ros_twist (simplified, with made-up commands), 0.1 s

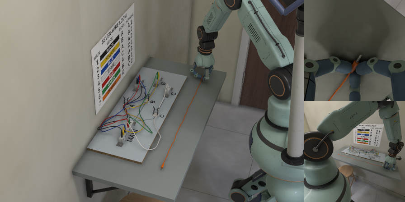R 363 -349 0, -1 1 -100, -100 -3 1, 6, tips 0 -13 132, 9 6 131, -7 5 131. Base. Camera -15 1445 1254, 26 -75 -61, -94 -35 2

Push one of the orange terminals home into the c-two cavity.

twist: {linear: {x: 0.024, y: 0.028, z: 0.048}, angular: {x: -0.11, y: 0.27, z: 0.76}}
gripper: {position: 0.000}
thumb: {thumb_x: 0.000, thumb_y: 0.000, thumb_z: 0.000}
index: {index_x: 0.000, index_y: 0.000, index_z: 0.000}
middle: {middle_x: 0.000, middle_y: 0.000, middle_z: 0.000}
cmd_vel: {linear: {x: 0.000, y: 0.000}, angular: {z: 0.00}}
